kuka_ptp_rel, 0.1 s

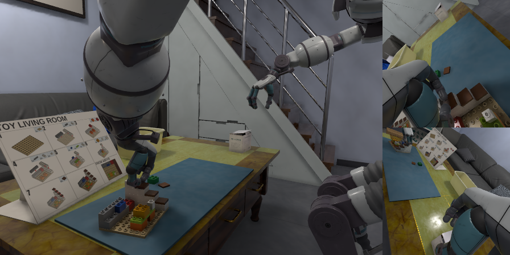R joints 80 97 -68 119 106 -34 -36, 542 -458 276, 0 0 -100, 70 71 0, 50, tips 22 23 153, 30 93 155, 6 93 154. L joints 92 72 -92 101 104 -28 -66, 626 365 84, 17 5 -98, -30 95 0, 1, tips 24 -40 133, 27 -70 135, 9 -54 91. Torso joints 287. Camera 105 865 369, 55 -82 -16, -83 -56 1

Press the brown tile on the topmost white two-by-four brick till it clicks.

R: PTP_REL {A1 0.00, A2 -0.03, A3 0.03, A4 0.00, A5 -0.08, A6 -0.04, A7 0.09}
R: GRIP(49.6)
L: PTP_REL {A1 -0.33, A2 -0.19, A3 0.05, A4 -0.28, A5 0.16, A6 0.21, A7 -0.33}
L: GRIP(0.7)
L: SET_thumb({thumb_x 0.1, thumb_y 1.0, thumb_z 0.0})
